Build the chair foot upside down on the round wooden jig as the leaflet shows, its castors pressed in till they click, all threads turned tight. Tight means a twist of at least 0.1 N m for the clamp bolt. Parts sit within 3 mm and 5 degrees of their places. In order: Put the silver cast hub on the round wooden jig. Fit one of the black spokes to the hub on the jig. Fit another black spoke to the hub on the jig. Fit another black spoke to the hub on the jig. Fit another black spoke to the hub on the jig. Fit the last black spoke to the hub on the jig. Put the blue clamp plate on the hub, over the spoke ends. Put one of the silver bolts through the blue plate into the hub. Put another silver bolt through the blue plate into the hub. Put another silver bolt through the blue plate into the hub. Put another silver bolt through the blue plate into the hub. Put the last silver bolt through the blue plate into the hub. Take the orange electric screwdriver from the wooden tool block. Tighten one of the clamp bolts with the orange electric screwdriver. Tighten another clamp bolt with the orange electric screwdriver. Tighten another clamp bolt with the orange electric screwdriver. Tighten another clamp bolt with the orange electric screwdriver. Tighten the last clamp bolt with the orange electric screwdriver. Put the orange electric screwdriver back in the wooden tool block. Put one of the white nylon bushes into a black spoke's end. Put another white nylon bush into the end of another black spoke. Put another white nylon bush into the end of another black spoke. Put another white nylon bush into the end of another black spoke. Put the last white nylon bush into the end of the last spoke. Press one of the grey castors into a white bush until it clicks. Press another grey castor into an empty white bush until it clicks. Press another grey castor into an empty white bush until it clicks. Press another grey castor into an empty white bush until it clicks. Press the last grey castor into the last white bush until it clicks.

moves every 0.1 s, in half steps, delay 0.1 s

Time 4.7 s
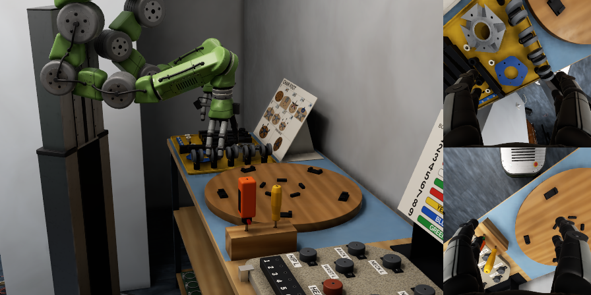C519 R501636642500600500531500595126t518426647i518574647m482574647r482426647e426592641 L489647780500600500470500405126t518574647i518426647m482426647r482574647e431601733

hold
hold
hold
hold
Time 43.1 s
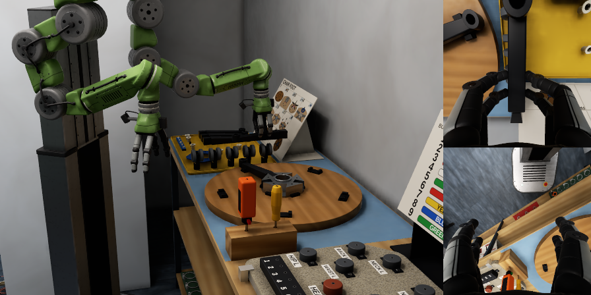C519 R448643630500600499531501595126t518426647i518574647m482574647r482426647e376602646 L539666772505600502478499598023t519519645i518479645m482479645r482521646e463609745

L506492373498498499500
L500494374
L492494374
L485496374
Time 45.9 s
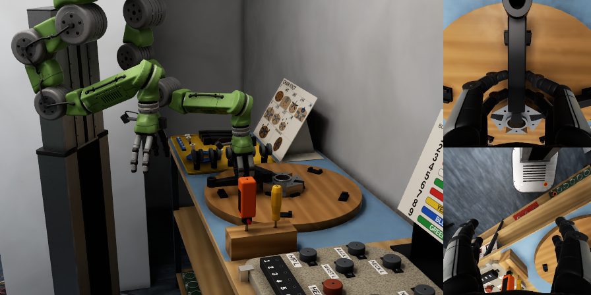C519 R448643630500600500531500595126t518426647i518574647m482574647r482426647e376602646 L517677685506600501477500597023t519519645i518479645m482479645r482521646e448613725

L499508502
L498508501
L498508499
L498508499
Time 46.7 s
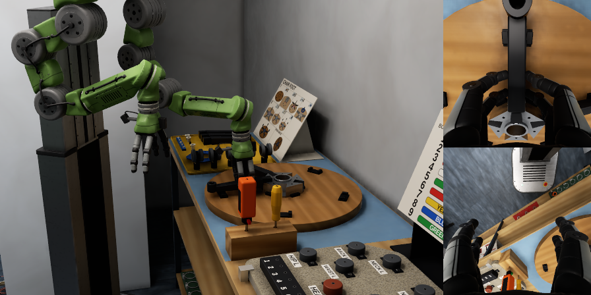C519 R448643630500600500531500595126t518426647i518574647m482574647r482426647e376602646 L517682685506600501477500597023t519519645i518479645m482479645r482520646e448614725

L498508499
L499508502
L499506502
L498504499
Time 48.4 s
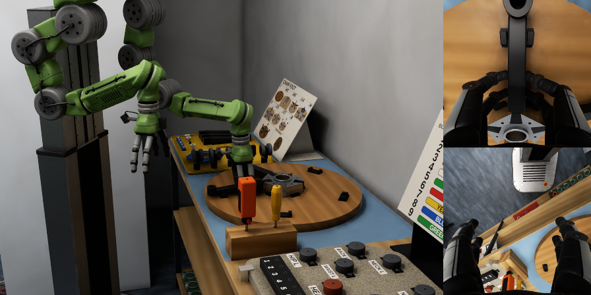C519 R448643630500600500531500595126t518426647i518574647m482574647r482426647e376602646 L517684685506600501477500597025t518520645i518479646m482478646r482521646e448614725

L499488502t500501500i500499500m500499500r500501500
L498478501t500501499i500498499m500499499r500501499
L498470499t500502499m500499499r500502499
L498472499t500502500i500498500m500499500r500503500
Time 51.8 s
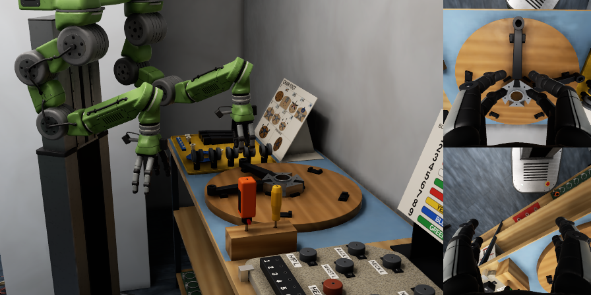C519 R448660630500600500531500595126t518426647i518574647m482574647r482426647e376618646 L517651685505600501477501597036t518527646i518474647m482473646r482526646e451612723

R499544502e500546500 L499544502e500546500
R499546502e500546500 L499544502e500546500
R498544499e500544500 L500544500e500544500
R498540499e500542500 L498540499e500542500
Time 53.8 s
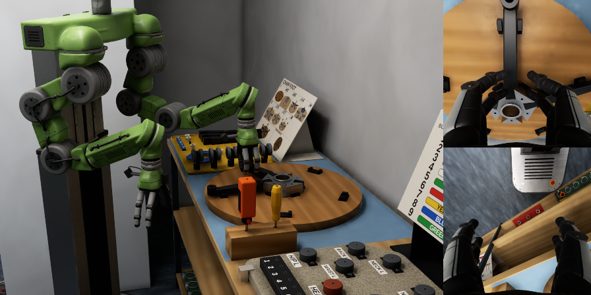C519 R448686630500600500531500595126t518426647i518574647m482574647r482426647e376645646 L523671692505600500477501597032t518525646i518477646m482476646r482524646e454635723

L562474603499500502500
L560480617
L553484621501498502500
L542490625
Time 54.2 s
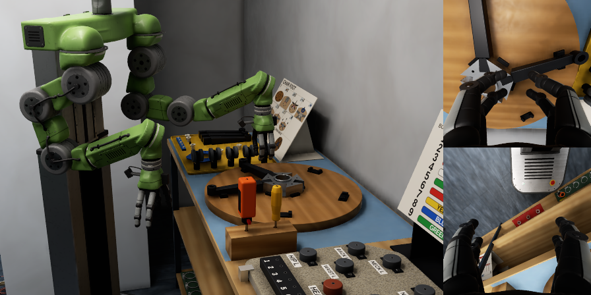C519 R448686630500600500531500595126t518426647i518574647m482574647r482426647e376645646 L537666715502600500477501597035t518525646i518475646m482475646r482525646e463631727

L533492628500500500500
L523496632500500500500
L515498632
L506500634502500501500
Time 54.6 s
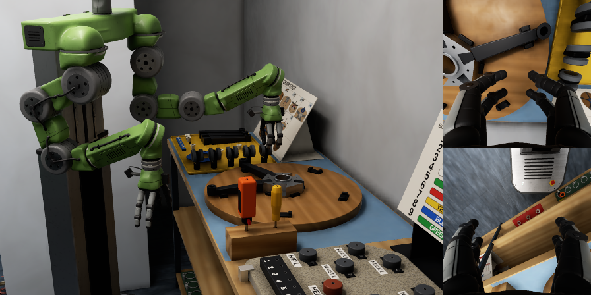C519 R448686630500600500531500595126t518426647i518574647m482574647r482426647e376645646 L545665746501600499476501597035t519525646i518475646m482475646r482525646e472628739

L500502634501500502500
L490504632
L482504632502498501500
L472506629
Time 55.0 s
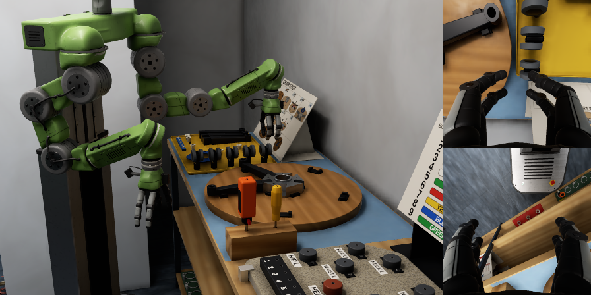C519 R448686630500600500531500595126t518426647i518574647m482574647r482426647e376645646 L544666771499600498476501597035t518525646i518475646m482475646r482525646e475627747

L465508627501500502500
L457510625
L451512624
L446514620504500501500
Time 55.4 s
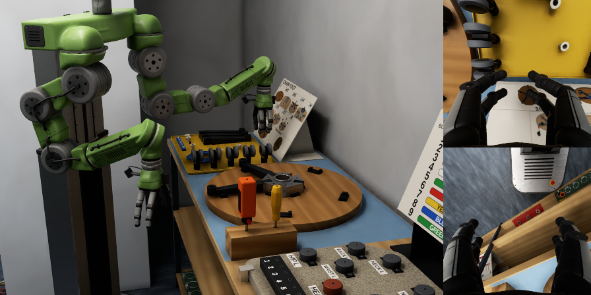C519 R448686630500600500531500595126t518426647i518574647m482574647r482426647e376645646 L537668799497600498476502597035t519525646i518475646m482475646r482525646e476628760

L439516616503498503500
L432518610
L427522607502500501500
L421526603502500501500
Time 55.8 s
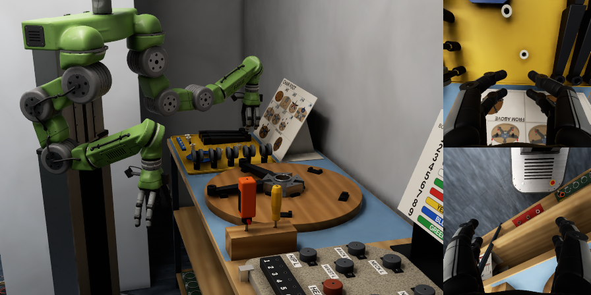C519 R448686630500600500531500595126t518426647i518574647m482574647r482426647e376645646 L525672824496600498475501597035t518525646i518475646m482475646r482525646e474629772

L421530595502500501500
L428534578501500502500
L439538560
L459540539
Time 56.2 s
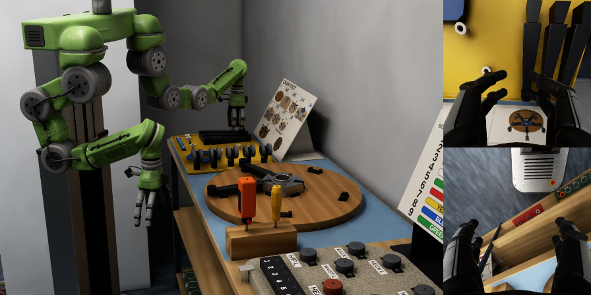C519 R448686630500600500531500595126t518426647i518574647m482574647r482426647e376645646 L508680845494600497475501597035t519525646i518475646m482475646r482525646e468632785

L477538519
L490524506
L496510499
hold
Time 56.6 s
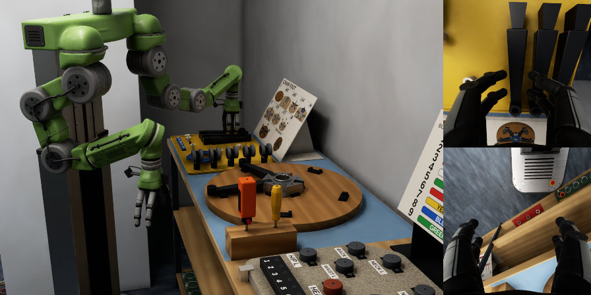C519 R448686630500600500531501595126t518426647i518574647m482574647r482426647e376645646 L505685848495600498475501597035t519525646i518475646m482475646r482525646e466635786

hold
hold
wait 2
L499498496
hold
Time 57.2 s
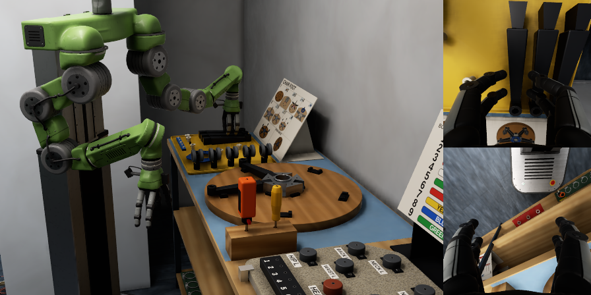C519 R448686630500600499531501595126t518426647i518574647m482574647r482426647e376645646 L505686848494600498475500597035t519525646i518475646m482475646r482525646e466635785

hold
hold
L501514498500504500500
L501532496499508502500
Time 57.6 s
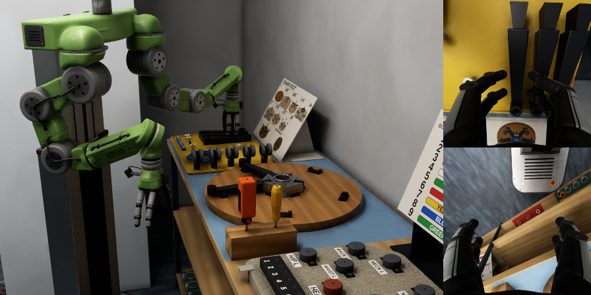C519 R448686630500600499531501595126t518426647i518574647m482574647r482426647e376645646 L505686847495600498476500597035t519525646i518475646m482475646r482525646e466635785

L499536496499506502500
L499528498
L499514498
L499502498
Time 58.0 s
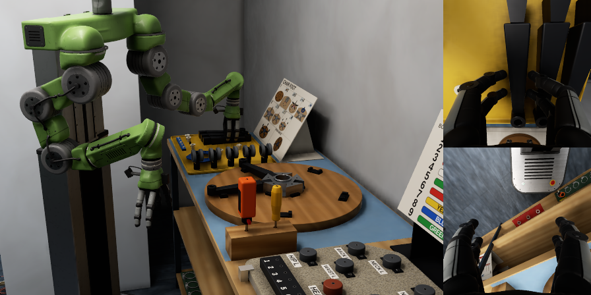C519 R448686630500600499531501595126t518426647i518574647m482574647r482426647e376645646 L505693847493600498479501598035t518525646i518475646m482475646r482524646e466638785

L498500493
L501500490r500502500
L501498488
L501498490
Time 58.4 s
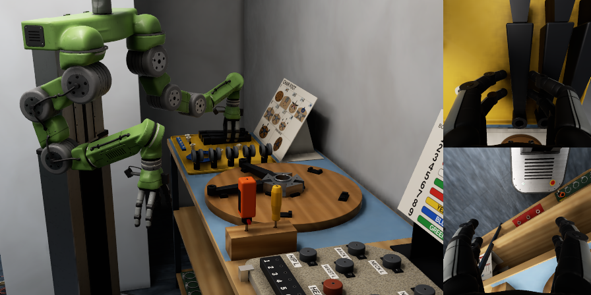C519 R448686630500600499531501595126t518426647i518574647m482574647r482426647e376645646 L505693846493600498479500598035t519526646i518475646m482475646r482526646e466639784

L500498494
Lt500499500r500499500
L498496499500496500500
L497492503500492500500
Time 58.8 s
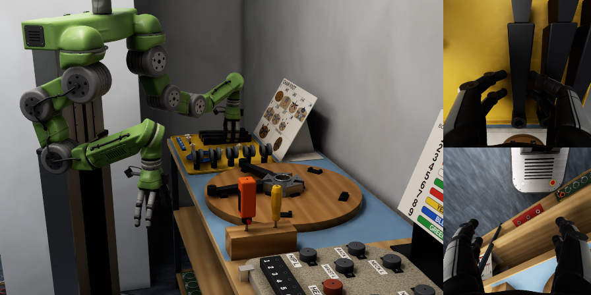C519 R448686630500600499531501595126t518426647i518574647m482574647r482426647e376645646 L505693845493600498478500598036t518527647i518475646m482475646r482526646e466639783

Lt500498500
Lt500499500
hold
hold
L498500499501504498500
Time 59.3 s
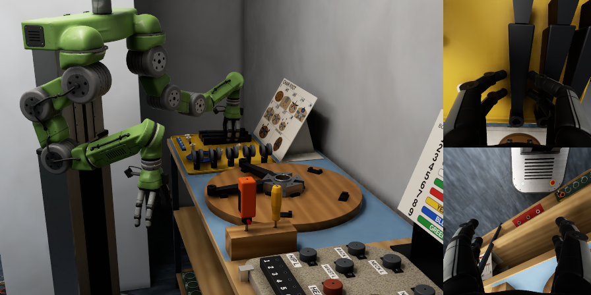C519 R448686630500600499531501595126t518426647i518574647m482574647r482426647e376645646 L505692845493600498476500597035t518525647i518475646m482475646r482526646e466638783

L498502499501508498500
hold
hold
hold
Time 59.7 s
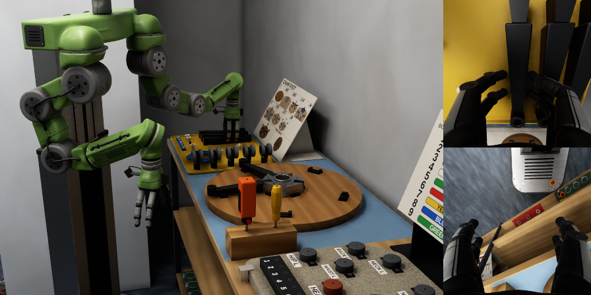C519 R448686630500600499531501595126t518426647i518574647m482574647r482426647e376645646 L505693846494600498479500598035t518525647i518475646m482475646r482526646e466639783

L498500499t500495500i500505500m500504500r500496500
hold
L499500498t500495500m500505500r500496500
Lt500501500i500501500m500504500r500496500
Li500499500m500504500r500499500
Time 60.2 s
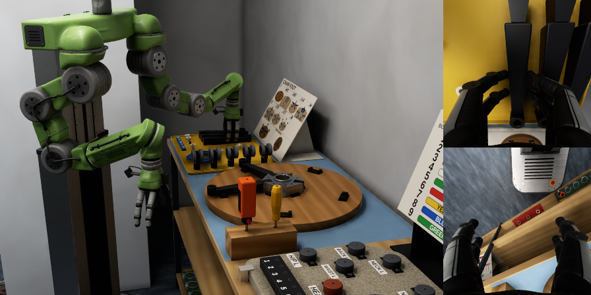C519 R448686630500600499531501595126t518426647i518574647m482574647r482426647e376645646 L505693846494600498479500598029t518523647i518478647m482480646r482522647e466639783

Lt500493498i500508498m500507498r500493498
Lt500480492i500525490m500522490r500476490
Lt500470486i500538480m500536480r500462480
Lt500468484i500542475m500540476r500459476
Lr500460477
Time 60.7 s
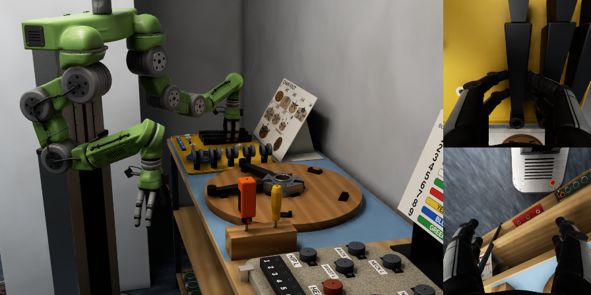C519 R448686630500600499531501595126t518426647i518574647m482574647r482426647e376645646 L505693846494600498479500598024t519520646i518480646m482482646r482519646e466639783

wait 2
L498476499
L498454499
L501436496500502500500
L505426487500504500500
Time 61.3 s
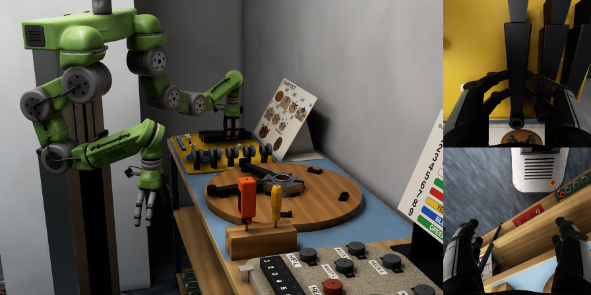C519 R448686630500600499531501595126t518426647i518574647m482574647r482426647e376645646 L505687846494600498479500598024t519520646i518480646m482482646r482519645e466636783

L520426470500510500500
L536436449499516502500
L553444425499524502500
L562450405498530499500
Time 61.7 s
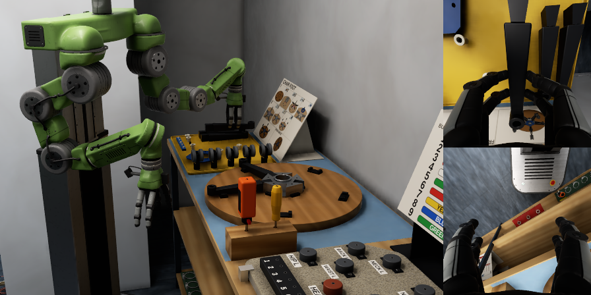C519 R448686630500600499531501595126t518426647i518574647m482574647r482426647e376645646 L511673838494600500488500599024t519520646i518480646m482482645r482519645e469631778

L565458393498534499500
L567464387498536501500
L564470382498536501500
L562474380498536501500
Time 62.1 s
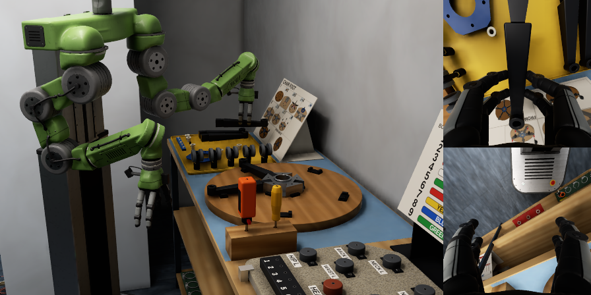C519 R448686630500600499531501595126t518426647i518574647m482574647r482426647e376645646 L523666818494600501510499600024t519520646i518480646m482482645r482519645e472627769

L559480377498536499500
L553484375498536499500
L550486372498534499500
L546488371498534501500
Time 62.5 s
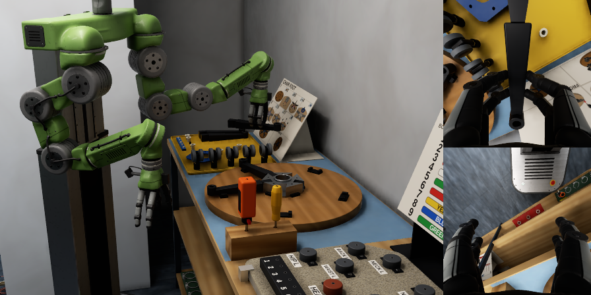C519 R448686630500600499531501595126t518426647i518574647m482574647r482426647e376645646 L536661789495600503539499592024t519520646i518480646m482482645r482519645e475624754

L542492370498536501500
L538492369498536499500
L535494366498534499500
L531496367498534499500
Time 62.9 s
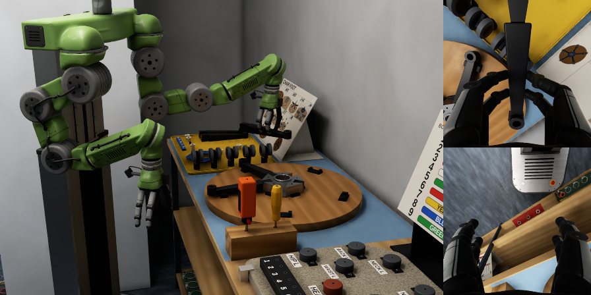C519 R448686630500600499531501595126t518426647i518574647m482574647r482426647e376645646 L544660765495600504558500581024t519520646i518480646m482482645r482519645e477622745

L528498369498534499500
L524498368498534499500
L520500367500534500500
L516500368501534498500
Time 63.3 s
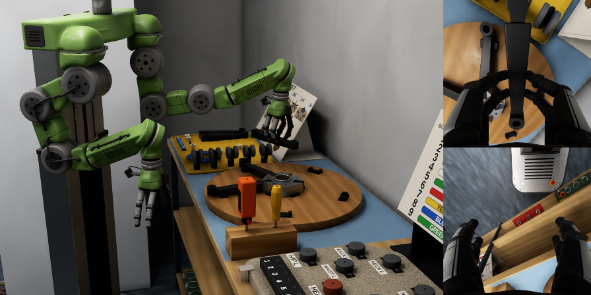C519 R448686630500600499531501595126t518426647i518574647m482574647r482426647e376645646 L550660737496600505577500564024t519520646i518480646m482482645r482519645e480622734

L510502366499534498500
L506504365498534499500
L504506367498534499500
L499508368498534499500
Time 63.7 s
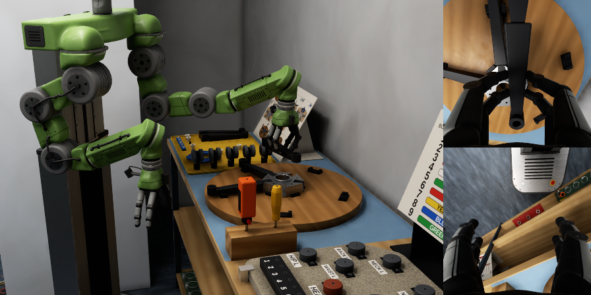C519 R448686630500600499531501595126t518426647i518574647m482574647r482426647e376645646 L553661708497600506591500542024t519520646i518480646m482482645r482519645e483622722

L495510368498534499500
L493512368499534498500
L488514371499534498500
L484518378499532498500
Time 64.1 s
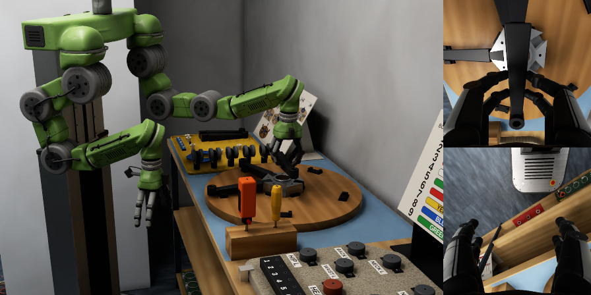C519 R448686630500600499531501595126t518426647i518574647m482574647r482426647e376645646 L552664679498600506598500518024t519520646i518480646m482482645r482519645e486622708

L484522395499528498500
L487526416498524499500
L489532446498516499500
L494534474499508498500
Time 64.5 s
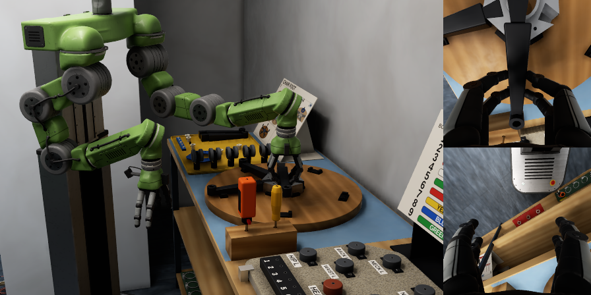C519 R448686629500600500531500595126t518426647i518574647m482574647r482426647e376645646 L549670654500600507600501495024t519520646i518480646m482482645r482519645e487622694

L498522493
hold
hold
hold
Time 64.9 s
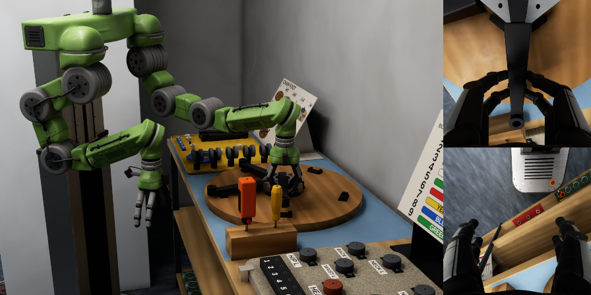C519 R448686630500600500531500595126t518426647i518574647m482574647r482426647e376645646 L548674652501600506600500493024t519520646i518480646m482482645r482519645e487624694

hold
hold
L499498504
L498498506
hold
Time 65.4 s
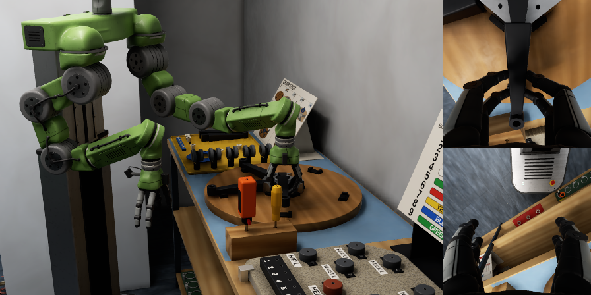C519 R448686630500600500531500595126t518426647i518574647m482574647r482426647e376645646 L549674652501600506600500493024t519520646i518480646m482482645r482519645e487624694

hold
hold
L498498499501502502500
L498500499
L498502499501502502500t500470485i500542474
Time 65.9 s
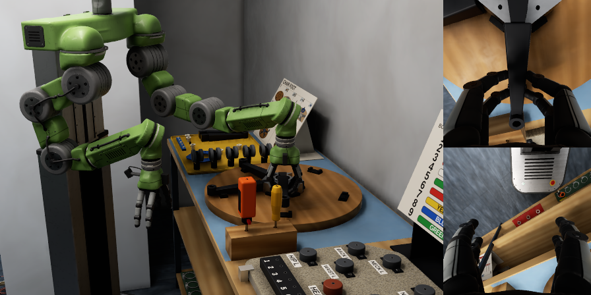C519 R448686630500600500531500595126t518426647i518574647m482574647r482426647e376645646 L549675652500600506600501492024t519520646i518480646m482482645r482519645e487624694

L500506500
L499506502
L498508501
L498508501
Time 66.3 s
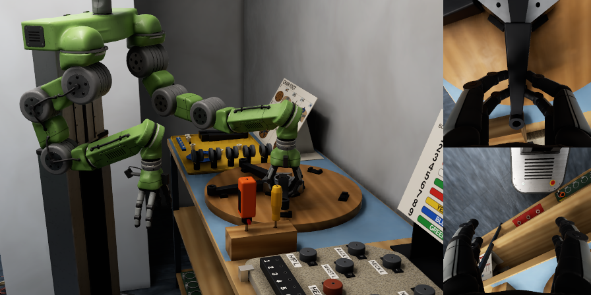C519 R448686630500600500531500595126t518426647i518574647m482574647r482426647e376645646 L549676652499600507600502492024t519520646i518480646m482482645r482519645e488623693

L498508501
L498508501
L498508501
L498508501
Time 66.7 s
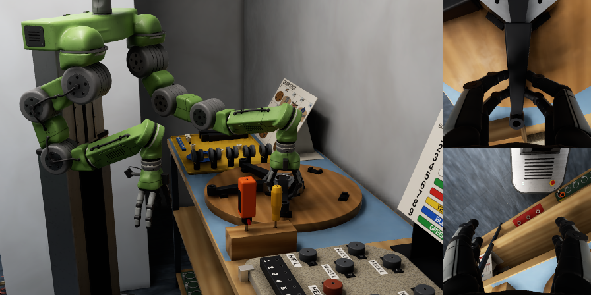C519 R448686630500600500531500595126t518426647i518574647m482574647r482426647e376645646 L549679652499600507600502492024t519520646i518480646m482482645r482519645e487625693

L499508502
L499508502
L498506501
L498506501
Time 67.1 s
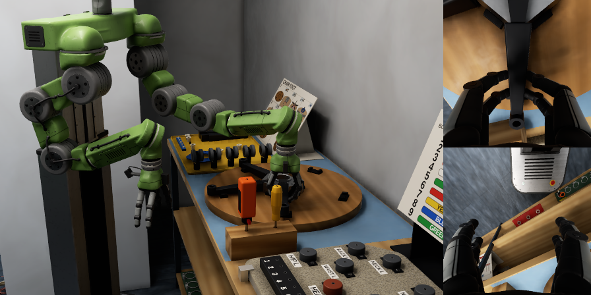C519 R448686630500600500531500595126t518426647i518574647m482574647r482426647e376645646 L549681652499600507600502492024t519520646i518480646m482482645r482519645e488626693

L498508501
L498508501
L498508501
L498508501
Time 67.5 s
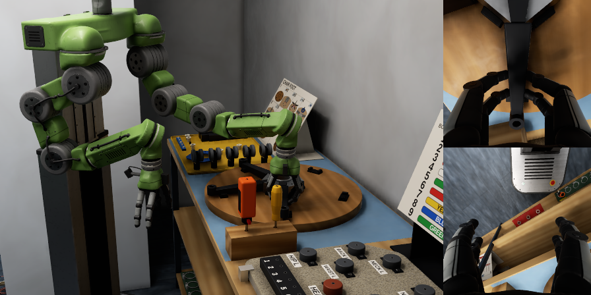C519 R448686630500600500531500595126t518426647i518574647m482574647r482426647e376645646 L549683652499600507600502492024t519520646i518480646m482482645r482519645e487627693

L499508502
L499504502
hold
hold
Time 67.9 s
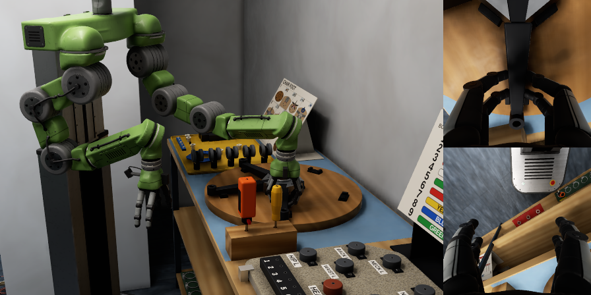C519 R448686630500600500531500595126t518426647i518574647m482574647r482426647e376645646 L549685652499600507600502492024t519520646i518480646m482482645r482519645e487627694

Lt500484494i500524490m500522491r500478491
Lt500499500i500501500m500501500r500499500
Lt500501500i500499500m500499500r500501500
L498496501t500501500i500499500m500499500r500501500
L498486501t500502500i500499500m500499500r500501500
L498476501t500502499i500499499m500499499r500502499
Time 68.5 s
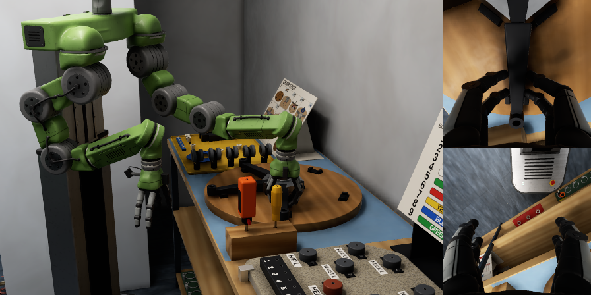C519 R448686630500600500531500595126t518426647i518574647m482574647r482426647e376645646 L549685652499600507600502492029t519522647i518477647m482479646r482521646e487627694

L497470503i500498499m500498499
L497474503t500501500m500497500r500502500
L499482502i500498501m500497501r500502501
Lt500501501r500502501
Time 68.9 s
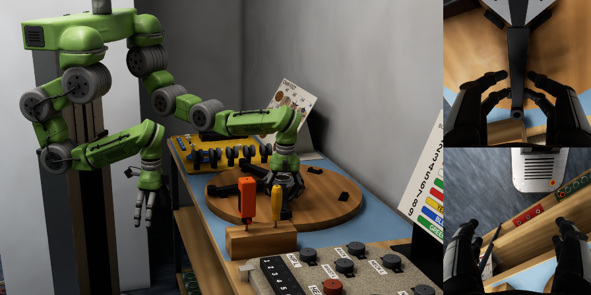C519 R448686630500600500531500595126t518426647i518574647m482574647r482426647e376645646 L549680652499600507600501492032t519524646i518476646m482477646r482523645e487625694

Lm500498501
Lt500501500
L498496506m500499500
L499484518500496500500
